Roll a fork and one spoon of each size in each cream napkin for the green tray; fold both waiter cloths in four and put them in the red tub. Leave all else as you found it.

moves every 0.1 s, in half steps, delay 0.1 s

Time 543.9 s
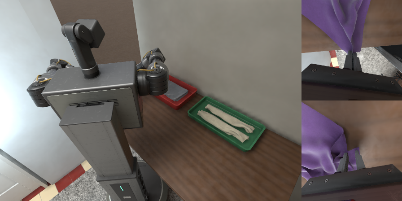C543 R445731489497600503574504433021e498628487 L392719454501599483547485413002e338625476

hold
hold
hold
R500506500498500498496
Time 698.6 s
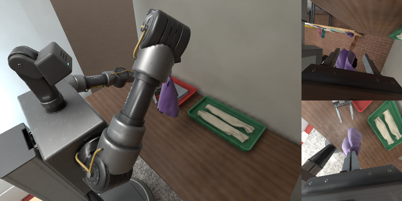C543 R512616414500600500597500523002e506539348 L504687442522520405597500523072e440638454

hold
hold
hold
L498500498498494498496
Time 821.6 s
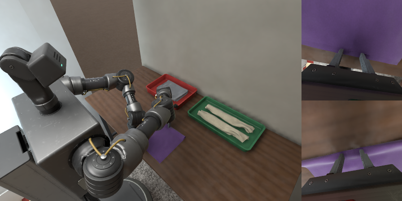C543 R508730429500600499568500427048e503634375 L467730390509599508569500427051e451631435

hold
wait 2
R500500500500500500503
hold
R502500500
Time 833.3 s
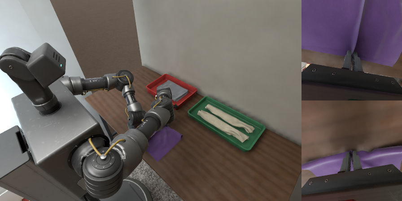C543 R508731429500600500569500427009e503635375 L468731390510599508568500427006e450632436

hold
L500504500
hold
hold
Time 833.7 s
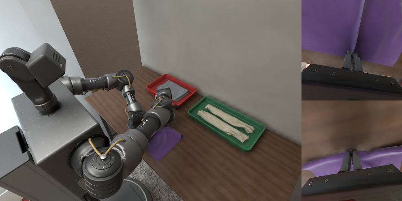C543 R508731429500600500569500427009e503635375 L468731390510599508568500427006e450632436

L500506500
hold
hold
L500504500
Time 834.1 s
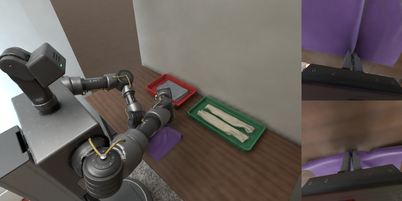C543 R508731429500600500569500427009e503635375 L468731390510599508568500427006e450632436

R502506500
hold
R502504500 L500506502
hold
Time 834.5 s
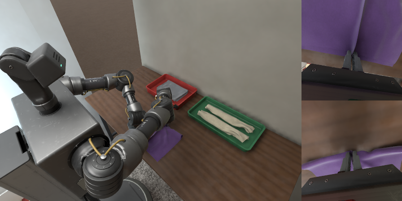C543 R508731429500600500569500427009e503635375 L468731390510599509568500427006e450632436

hold
L500504500
hold
hold
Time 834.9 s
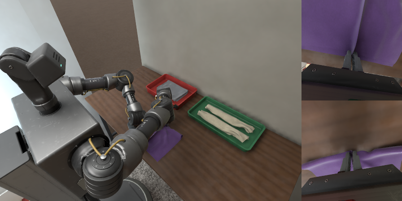C543 R508731429500600500569500427009e503635375 L468731390510599508568500427006e450632436

L500506502
hold
hold
L500504500
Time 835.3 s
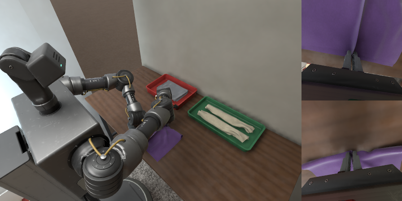C543 R508731429500600500569500427009e503635375 L468731390510599508568500427006e450632436

hold
R502506500
L500506502
R502504498
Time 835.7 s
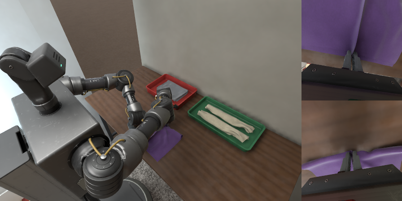C543 R508731429500600500569500427009e503635375 L468731390510599508568500427006e450632436

hold
R502504500 L500504500
hold
hold
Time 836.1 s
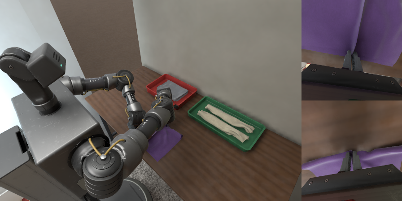C543 R508731429500600500569500427008e503634375 L468731390509599508568500427006e450632436

L500506502
hold
hold
L500504500
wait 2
L500504500500500500505
hold
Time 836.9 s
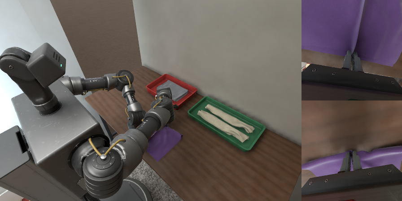C543 R508731429500600500569500427008e503634375 L468731390510599508568500427006e450632436

L500506502
L500506502500500502496
hold
hold
hold
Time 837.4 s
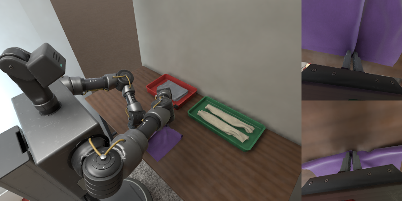C543 R508731429500600500569500427008e503635375 L468731390509599508568500427007e450632436

hold
hold
hold
L500504500
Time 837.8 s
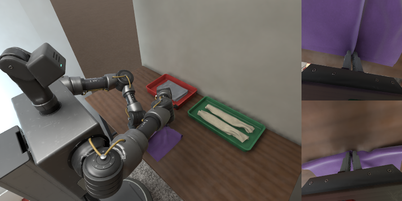C543 R508731429500600500569500427008e503635375 L468731390509599508568500427007e450632436

hold
hold
hold
hold
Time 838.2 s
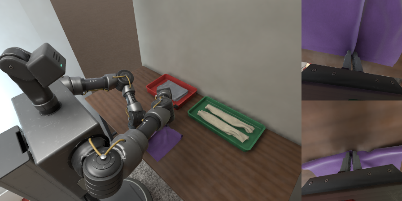C543 R508731429500600500569500427008e503634375 L468731390509599508568500427007e450632436

hold
L500506502
hold
L500504502
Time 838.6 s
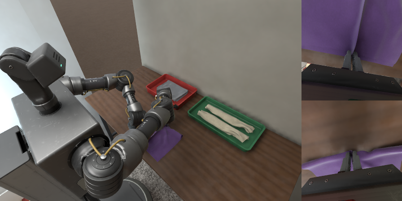C543 R508731429500600500569500427008e503634375 L468731390509599508568500427007e450632436

hold
hold
hold
hold
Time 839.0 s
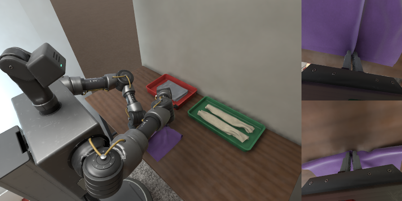C543 R508731429500600500569500427008e503634375 L468731390509599508568500427007e450632436

hold
hold
hold
hold
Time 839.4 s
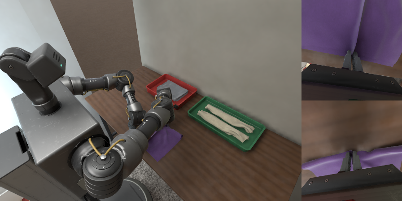C543 R508731429500600500569500427008e503634375 L468731390509599508568500427007e450632436

L500506502
hold
hold
L500504500
